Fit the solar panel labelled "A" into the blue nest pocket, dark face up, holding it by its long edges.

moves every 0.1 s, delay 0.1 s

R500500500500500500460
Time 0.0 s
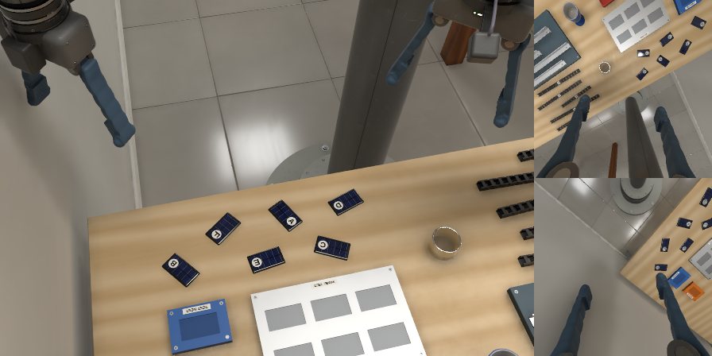C557 R440641362500600500588500452124e513541381 L557632363500600500412500547124e640565368

R500503500499500500460
R501508501498500500460 L501499501
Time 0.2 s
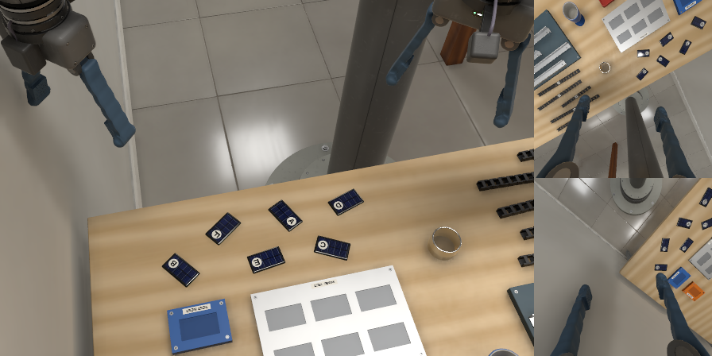C557 R440642362500600500588500452122e513541381 L557632363500600500412500547124e640565368

R503520502495500500460
R505533504492500501460 L502498502
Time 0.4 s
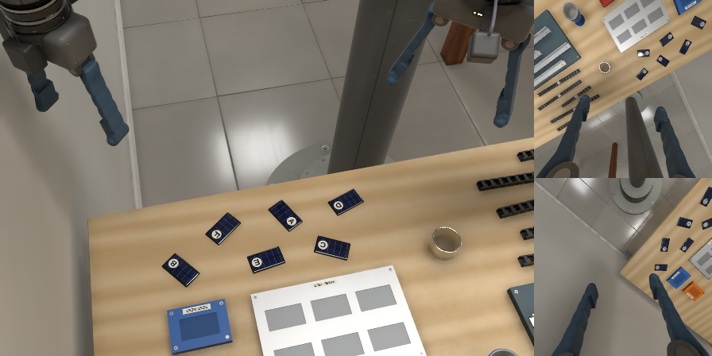C557 R440643362500600499588500452087e513541381 L557632363500600500412500547124e640565368

R505547511490500503460e494507495 L503497503
R503558519489501506500e492510493 L505496504
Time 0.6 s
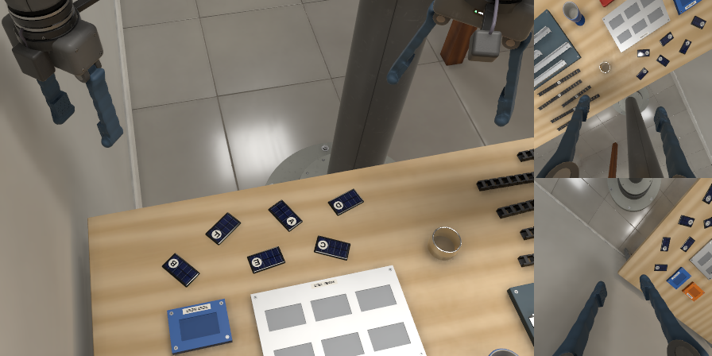C557 R441650363499600493588497453042e513542380 L557632363500600500412500547124e641565368

R499563530490502510500e490516490 L505495504
R495563541494502513500e493525486 L506494504
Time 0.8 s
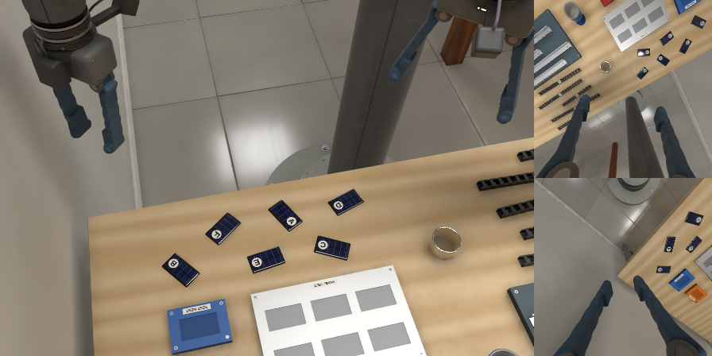C557 R442657365497599488588497453042e512543380 L558631364500600500412500547124e641565368

R492561548497500516500e497537481 L506494504
R490559552499498517500e504555475 L506494505
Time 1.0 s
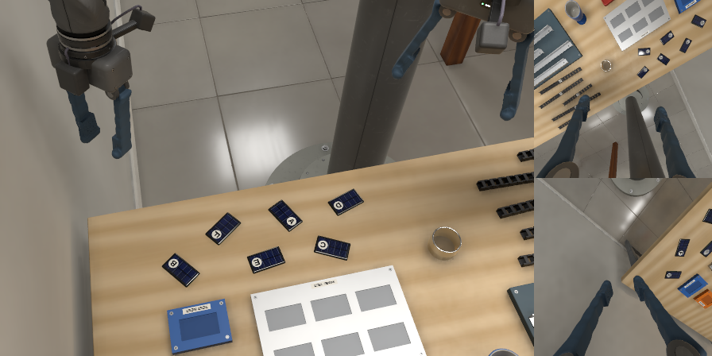C557 R441669372488598484588503452042e510549376 L559630365500600500412500547124e643564369

R488558549498494518500 L506494505
R487556541496490520500 L506493505
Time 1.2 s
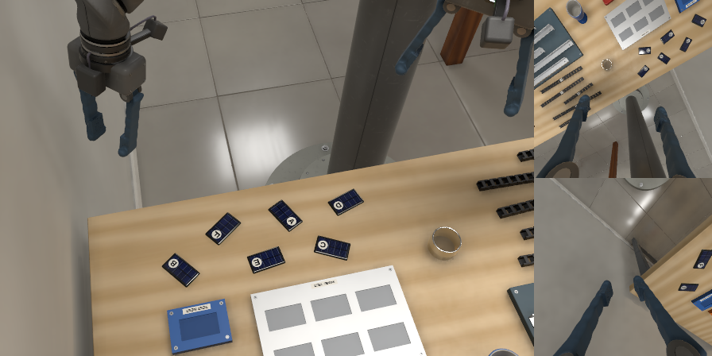C557 R440676378482597484588508453042e510553374 L560629365500600500412500547124e643564369

R485550534494486521500 L506493505
R484543529492483521500 L506494505
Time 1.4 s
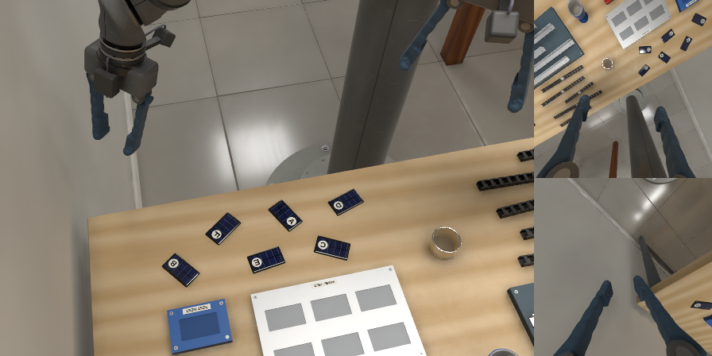C557 R438685385474595481589516457042e512565370 L561628366500600500412500547124e644563369

R484534527492481521500 L505495505
R484526526492479520500e508599505 L505496504
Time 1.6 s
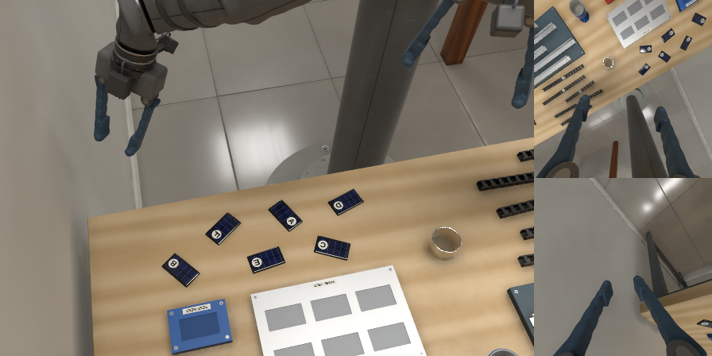C557 R436692390466591475590524464042e515582367 L562627367500600500412500547124e645563370

R486518525493479520500 L504497503
R488512524494478519500 L503497502
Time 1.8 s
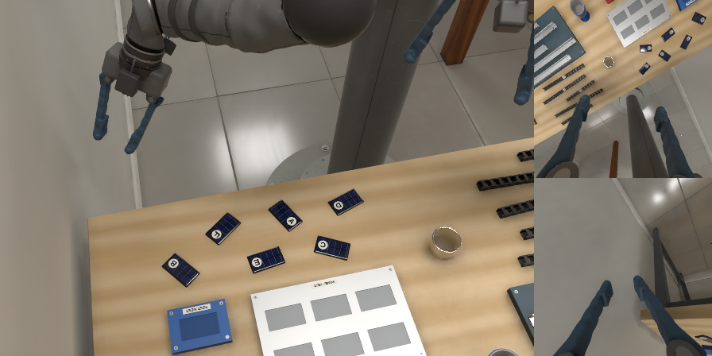C557 R434696394460586468591532473042e517598367 L562627367500600500412500547124e646562370

R491507522494478518500
R493502521495478517500
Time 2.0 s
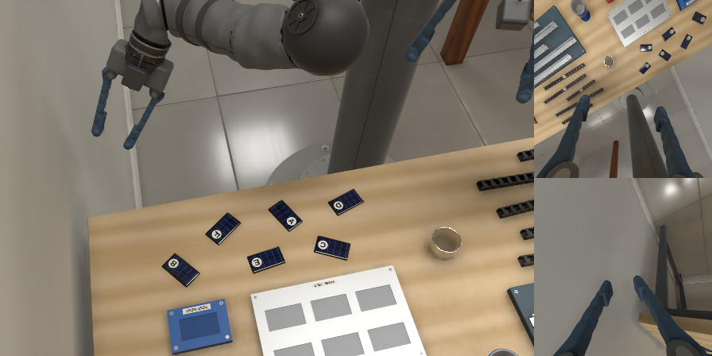C557 R432698397456581461590540482042e517611369 L563626368500600500412500547124e646562370

R495497519495478516500
R496492516495477516500e502571538
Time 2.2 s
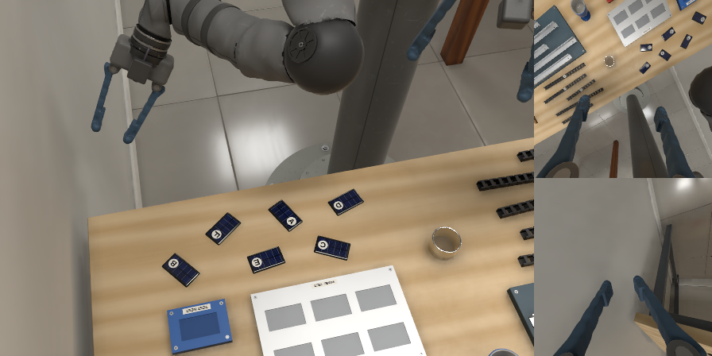C557 R431698401454576454587548491042e518624373 L563626368500600500412500547124e646562370

R497487513494477516500e495561536
R496482510494477515500e487552533
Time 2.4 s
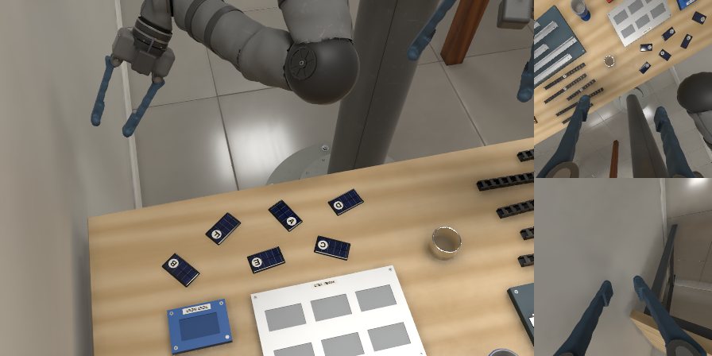C557 R430697403454571447584555501042e519635379 L563626368500600500412500547124e646562370

R495476508494477515500e486551536
R494470506494477515500
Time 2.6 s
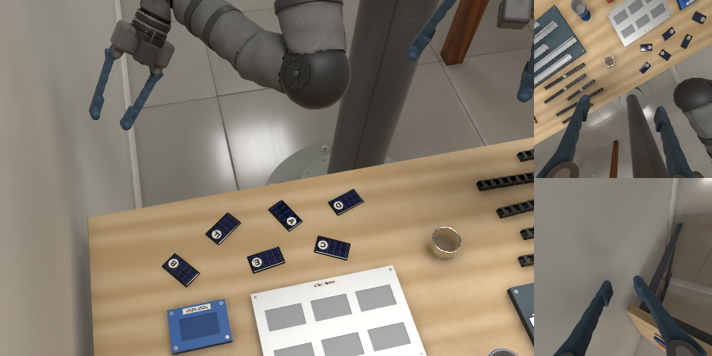C557 R430694405455566439579561509042e518643384 L563626368500600500412500547124e646562370

R495466503494477514500
R497462499494476514500
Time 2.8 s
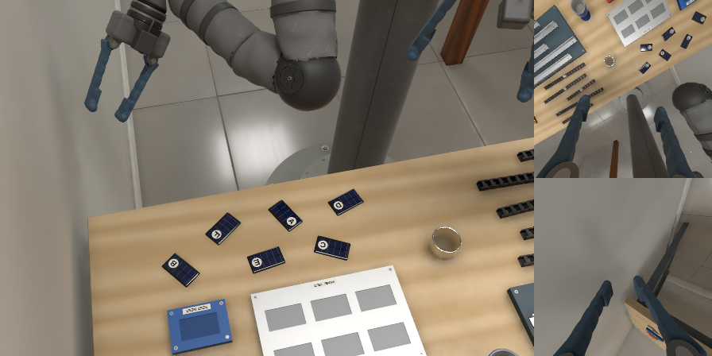C557 R428690406458561433572568516042e516651389 L563626368500600500412500547124e646562370

R501462495496475512500
R506463491497474511500
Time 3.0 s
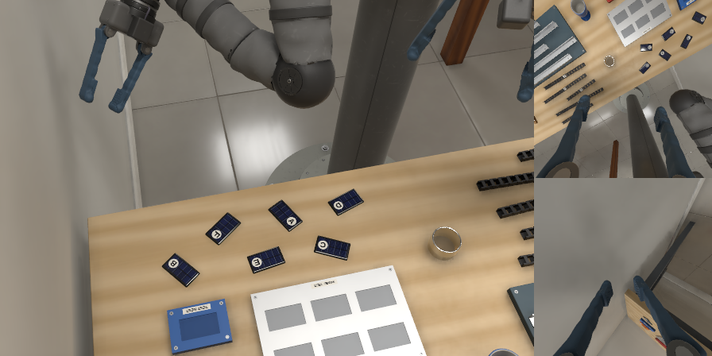C557 R428684406463556426564573523042e515659398 L563626368500600500412500547124e646562370

R513467486499474510500
R519471482500474509500
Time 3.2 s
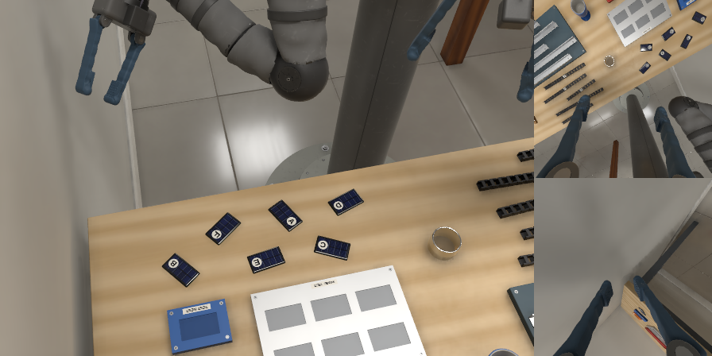C557 R428678404470554421556577531042e514667409 L563626368500600500412500547124e646562370

R525477477501474509500
R528483474502474508500
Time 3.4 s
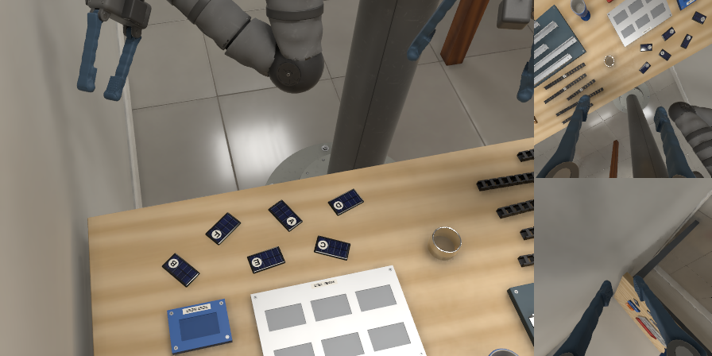C557 R431674402478553418548579539042e513673418 L563626368500600500412500547124e646562370

R532488472502473508500
R534492471503473508500
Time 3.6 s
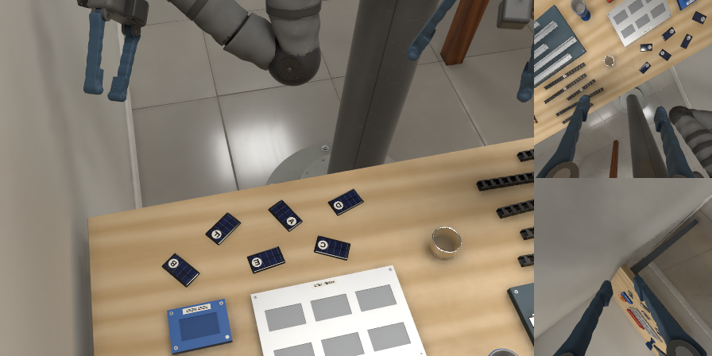C557 R436671397487554417538580546042e513676425 L563626368500600500412500547124e646562370

R535495471503474509500
R536497472504474510500
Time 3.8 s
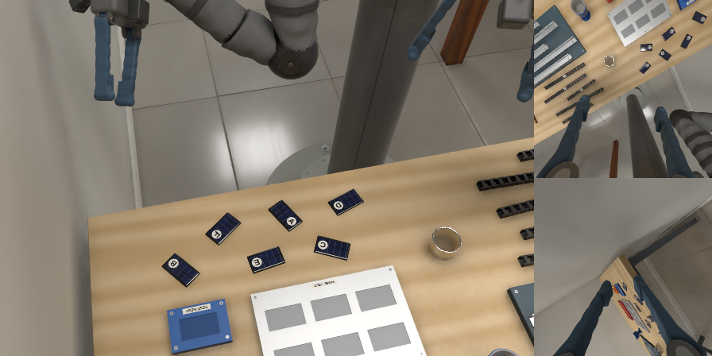C557 R441670393497555417528581552042e512678431 L563626368500600500412500547124e646562370

R534497472503475511500
R532497474504475511500
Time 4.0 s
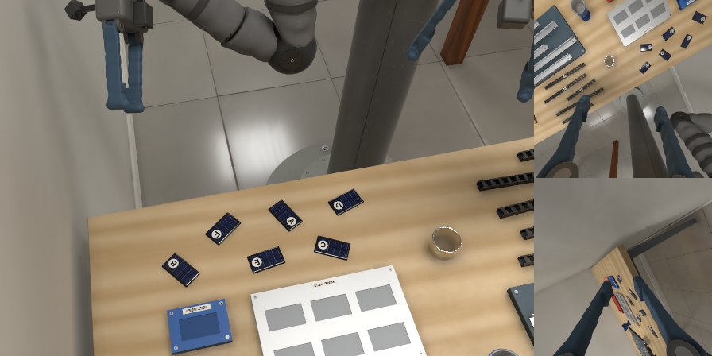C557 R446669389505557418516581557042e512679436 L563626368500600500412500547124e646562370

R529497475503476512500
R526496476503476513500
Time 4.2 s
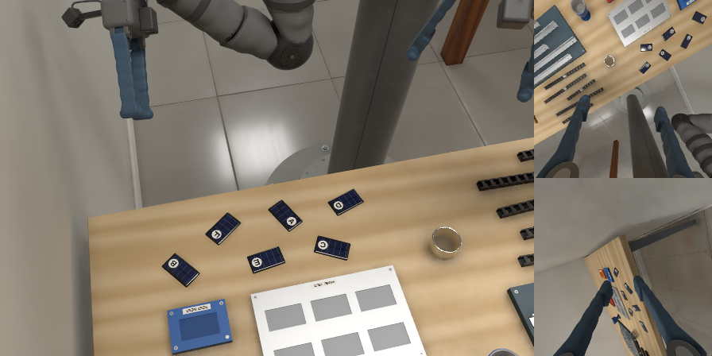C557 R451669384512559420503580560042e510680439 L563626368500600500412500547124e646562370

R523495477503477514500
R520495477502477515500
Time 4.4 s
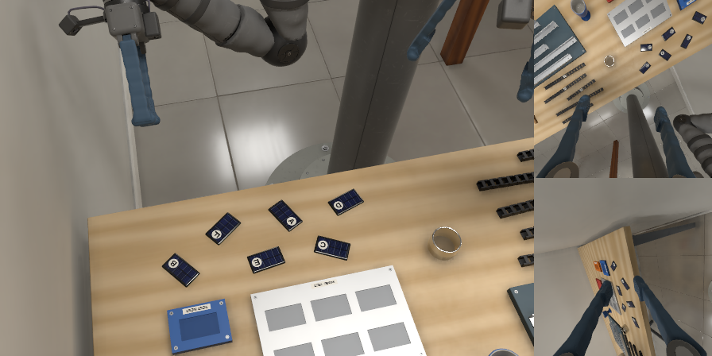C557 R455668381518562423490579561042e508681442 L563626368500600500412500547124e646562370

R520494476502477515500
R521494474501477515500
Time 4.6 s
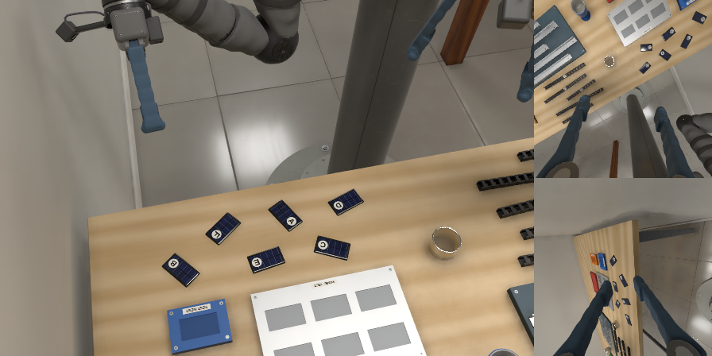C557 R458668377522565427476576560042e504681444 L563626368500600500412500547124e646562370

R523493473501477515500
R526494473501476514500
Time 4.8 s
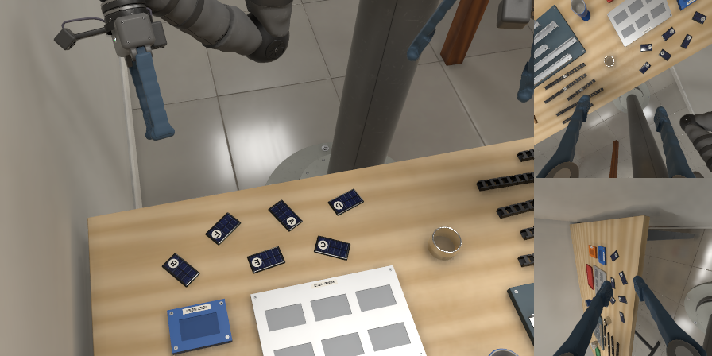C557 R461667373525567430463573557042e499681445 L563626368500600500412500547124e646562370

R528495473501476513500
R531496473501476513500
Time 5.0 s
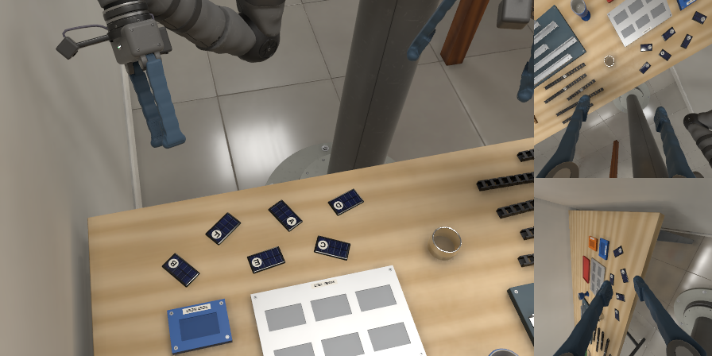C557 R465666369528570434451569552042e495681445 L563626368500600500412500547124e646562370

R532497474501476512500
R533499475501476512500
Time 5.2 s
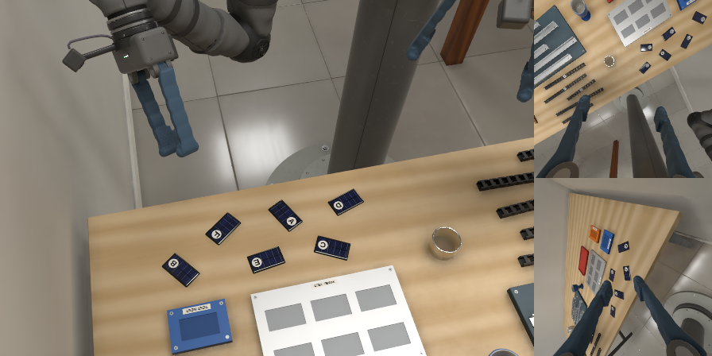C557 R470665365532573439440565546042e490680444 L563626368500600500412500547124e646562370

R533502478502475512500
R534504480502475512500
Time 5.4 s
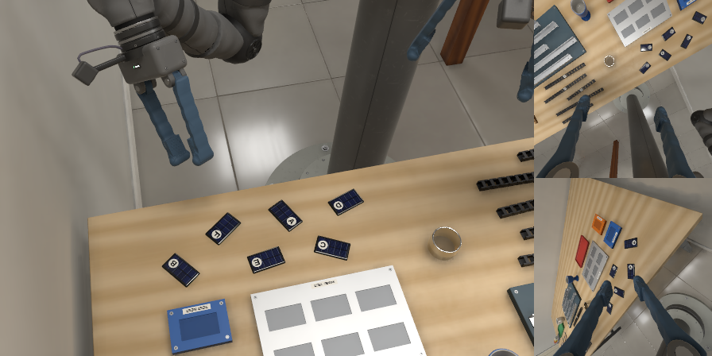C557 R475665361534575444430560538042e486679442 L563626368500600500412500547124e646562370

R534507483503476513500
R533508484503476513500
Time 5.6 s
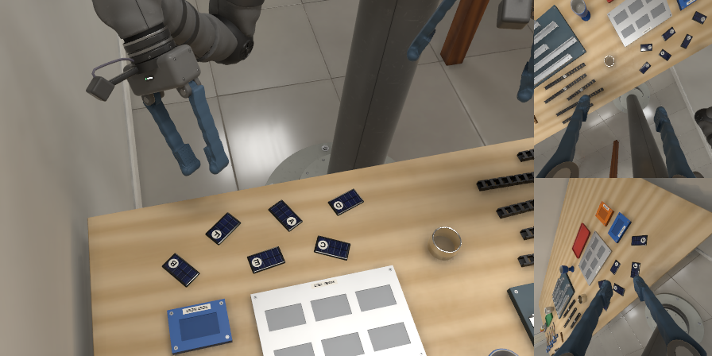C557 R481666357537579452420553527042e481677439 L563626368500600500412500547124e646562370

R532510486503476513500
R531512488504476513500
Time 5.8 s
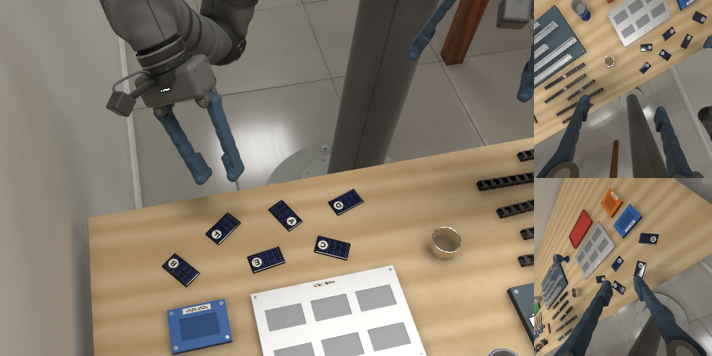C557 R485667355536582456415548520042e479676438 L563626368500600500412500547124e646562370

R531513491504476513500
R530514493504477513500
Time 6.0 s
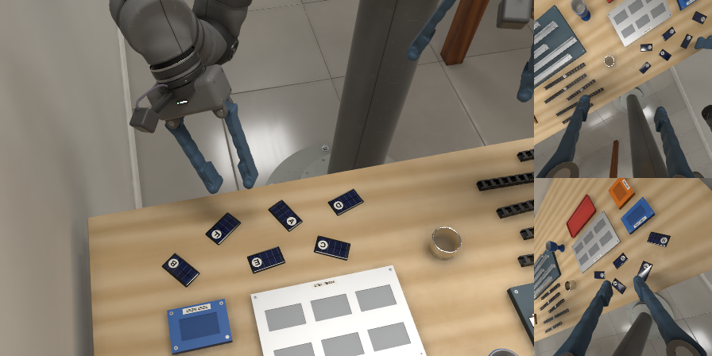C557 R490669353536586463410542509042e475674435 L563626368500600500412500547124e646562370

R529514495504477513500
R527515496504477513500
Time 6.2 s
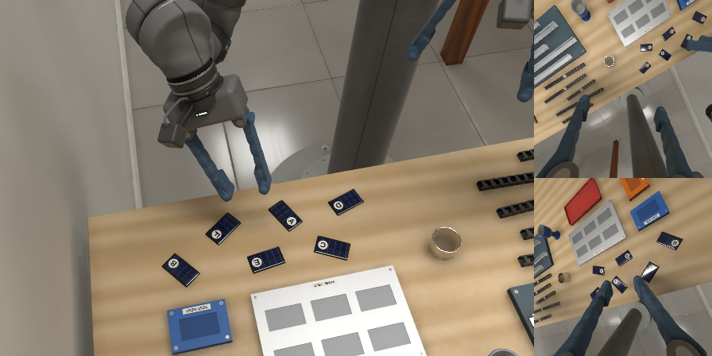C557 R495671352533589469406535499042e472672432 L563626368500600500412500547124e646562370

R525515497505476513500
R523516499505476513500
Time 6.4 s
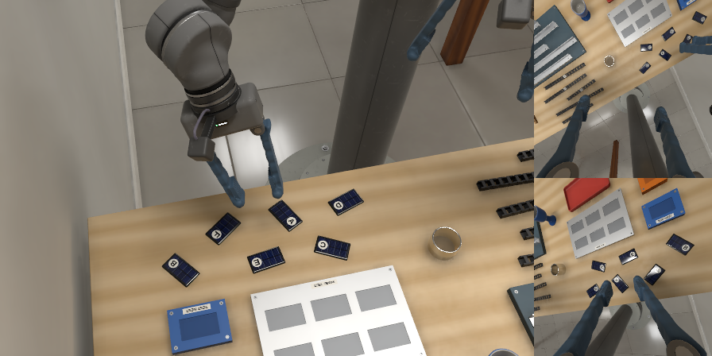C557 R499673352530592475405528488042e469670429 L563626368500600500412500547124e646562370

R521516501505477513500
R518517502505477514500
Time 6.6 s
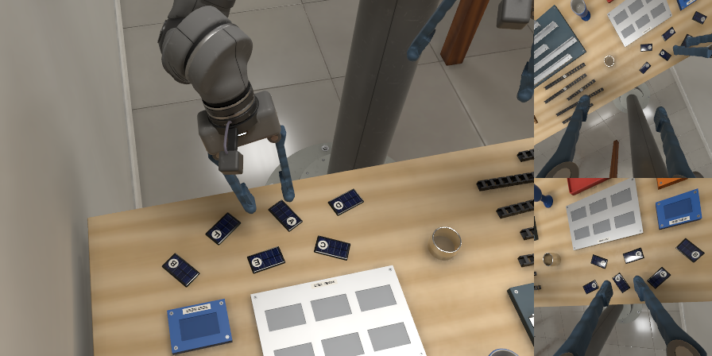C557 R503676351526595482405522476042e467667426 L563626368500600500412500547124e646562370

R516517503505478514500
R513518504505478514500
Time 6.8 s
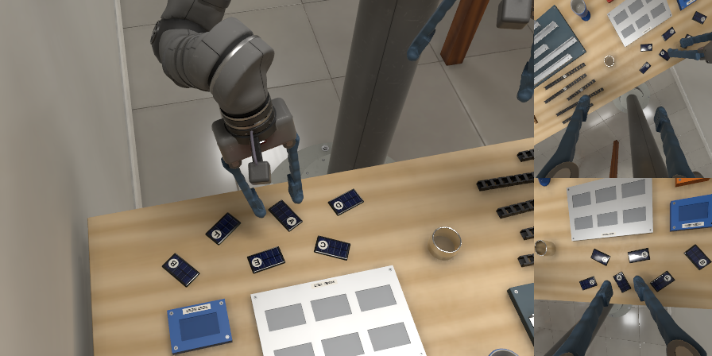C557 R506678352521597487407515465042e464665422 L563626368500600500412500547124e646562370

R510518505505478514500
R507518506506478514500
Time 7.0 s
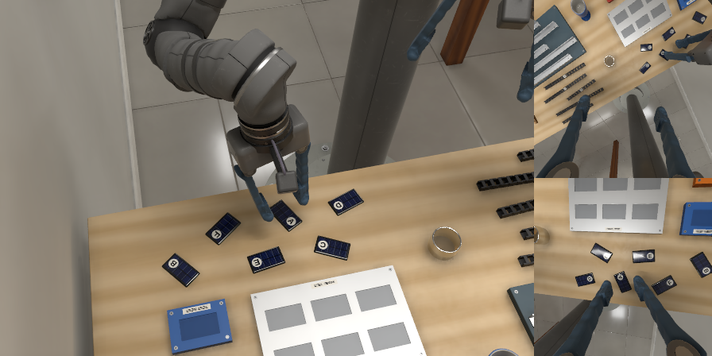C557 R508681352515599492411509455042e462662419 L563626368500600500412500547124e646562370

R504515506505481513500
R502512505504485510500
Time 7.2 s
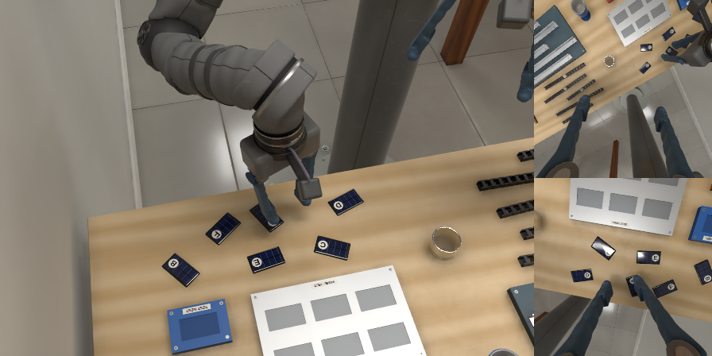C557 R509684353508600496416504445042e461659416 L563626368500600500412500547124e646562370

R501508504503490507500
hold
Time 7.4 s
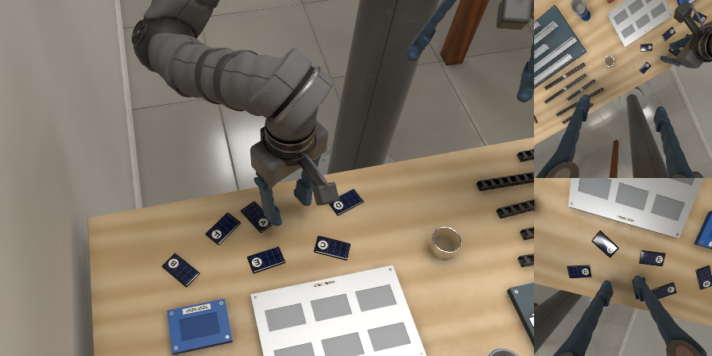C557 R509686354502600499421501439042e460656413 L563626368500600500412500547124e646562370

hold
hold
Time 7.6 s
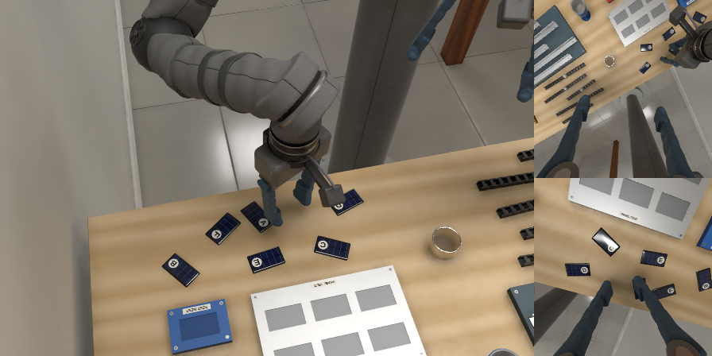C557 R509686354500600500423500436042e459655412 L563626368500600500412500547124e646562370

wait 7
R497501499
R492502498
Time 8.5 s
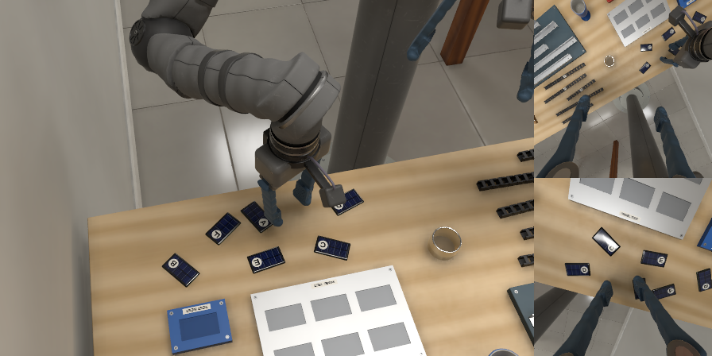C557 R509686354500600500423500436042e459655412 L563626368500600500412500547124e646562370

R484504496
R478507495
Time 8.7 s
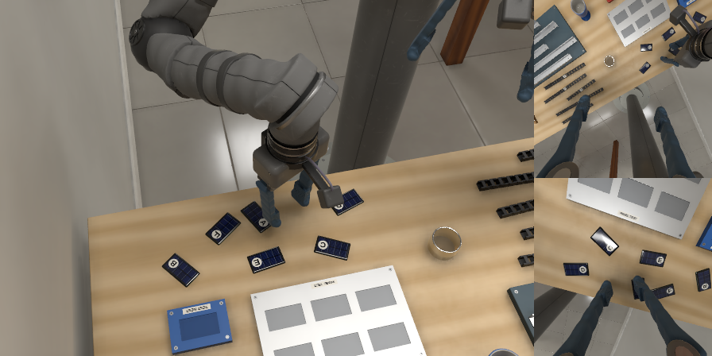C557 R508687354500600500423500436042e459655412 L563626368500600500412500547124e646562370

R476511495
R477515495
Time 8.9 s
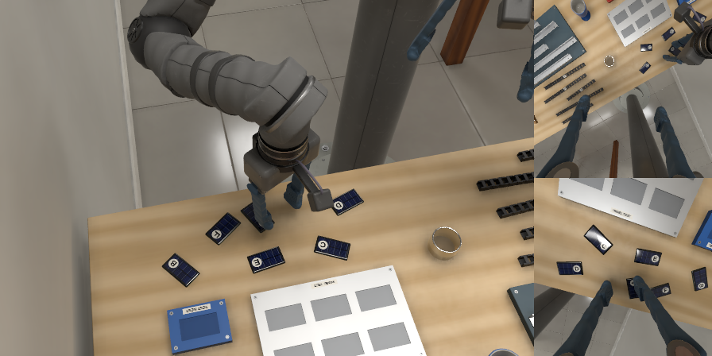C557 R505688353500600500423500436042e458655413 L563626368500600500412500547124e646562370

R484515497
R491514498
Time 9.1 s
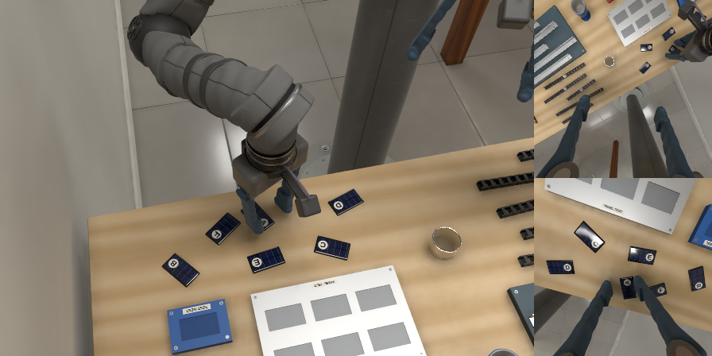C557 R501690352500600500423500436042e458656415 L563626368500600500412500547124e646562370

R496511499
R498509499
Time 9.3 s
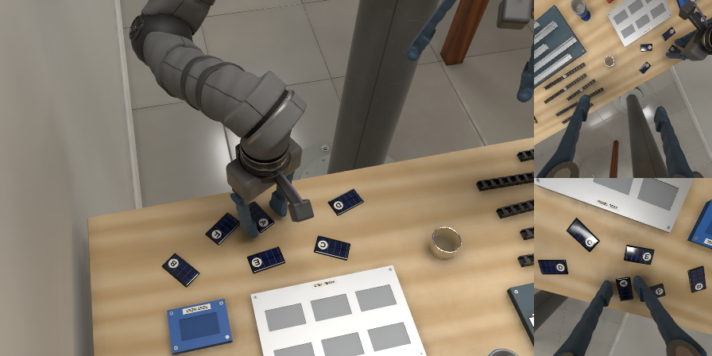C557 R500692352500600500423500436042e458658417 L563626368500600500412500547124e646562370

R499506500
R500503500
